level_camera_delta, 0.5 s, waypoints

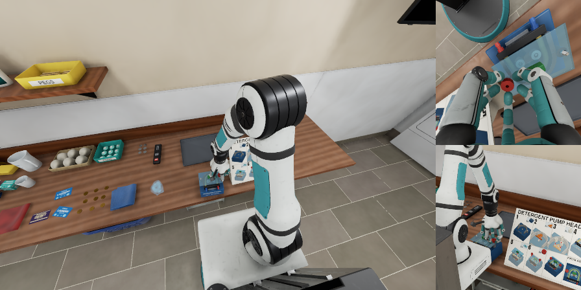R 11 759 421, 0 100 0, -25 0 97, 34, tips 0 -25 146, 24 -7 146, 15 20 147, -15 20 146, -24 -8 146. Base. Camera 881, 0 76 65, 100 0 0

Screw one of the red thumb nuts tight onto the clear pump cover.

R500500500500381500500t500500500i500500500m500500500r500500500l500500500 B500500500
